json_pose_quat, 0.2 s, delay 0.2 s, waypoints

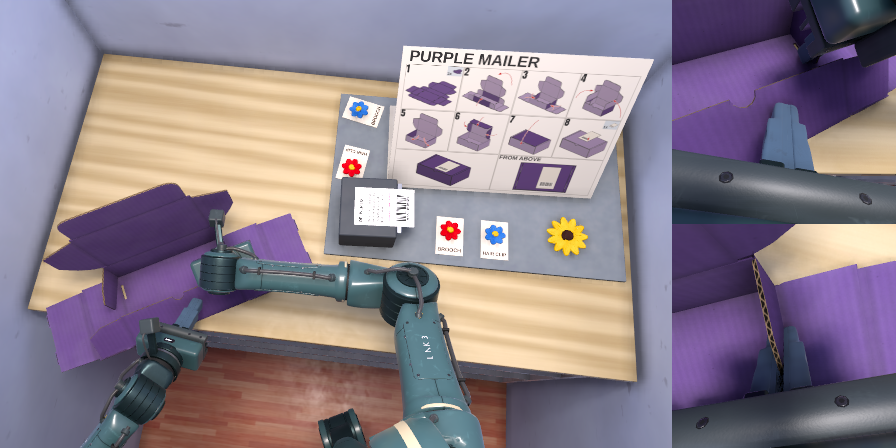R 518 -70 18, 38 -1 -93, -3 -100 0, 3. L 446 18 41, 64 -50 -58, -62 -78 -1, 0. Base. Camera 193 -166 1026, 29 -12 -95, -40 -91 -1
{"right": {"position": [0.518, -0.070, 0.018], "rotation": [0.001, 0.981, -0.017, 0.192], "gripper": 0.003}, "left": {"position": [0.446, 0.018, 0.041], "rotation": [0.145, 0.839, -0.296, 0.434], "gripper": 0.000}, "base": [0.000, 0.000, 0.000]}

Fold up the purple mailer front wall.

{"right": {"position": [0.514, -0.069, 0.003], "rotation": [-0.003, 0.984, -0.013, 0.179], "gripper": 0.000}, "left": {"position": [0.457, 0.018, 0.030], "rotation": [0.141, 0.839, -0.295, 0.434]}, "base": [0.000, 0.000, 0.001]}
